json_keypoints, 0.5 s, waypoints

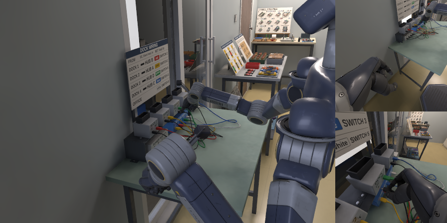R 673 -491 137, 57 0 -82, 0 -100 0, 1, tips 15 36 124, 16 57 126, 6 45 63, -10 43 56, -22 42 51. L 363 302 273, -15 -34 -93, -91 42 -1, 15, tips 15 -26 124, 15 -68 126, 6 -43 74, -10 -40 66, -21 -39 59. Base. Camera 115 797 714, 42 -83 -38, -90 -43 -6
{"right": {"points": [604.7, -491.5, 236.0, 672.5, -480.8, 137.1, 672.5, -501.4, 137.0], "thumb": [15.3, 35.5, 124.1], "index": [15.8, 57.3, 125.5], "middle": [6.3, 45.1, 62.8], "ring": [-10.4, 42.8, 55.8], "little": [-21.8, 41.5, 51.0]}, "left": {"points": [381.5, 342.6, 384.6, 347.5, 308.8, 273.2, 378.8, 294.2, 273.4], "thumb": [14.9, -26.1, 124.1], "index": [15.1, -68.2, 125.8], "middle": [6.2, -43.3, 73.8], "ring": [-9.8, -40.1, 66.2], "little": [-21.1, -38.7, 59.3]}, "base": [0.0, 0.0, 0.000]}

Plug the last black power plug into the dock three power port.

{"right": {"points": [607.1, -496.5, 233.0, 679.4, -482.0, 137.8, 680.7, -501.9, 137.9], "thumb": [16.1, 49.5, 120.1], "index": [17.8, 44.2, 120.6], "middle": [6.2, 45.1, 62.8], "ring": [-10.6, 42.9, 55.7], "little": [-21.1, 40.7, 51.7]}, "left": {"points": [381.4, 342.6, 384.6, 347.5, 308.7, 273.3, 378.7, 294.2, 273.5], "thumb": [14.3, -26.3, 124.2], "index": [15.1, -67.7, 126.0], "middle": [6.5, -43.6, 73.7], "ring": [-9.9, -40.1, 65.7], "little": [-20.9, -38.6, 59.2]}, "base": [0.2, 0.0, 0.000]}
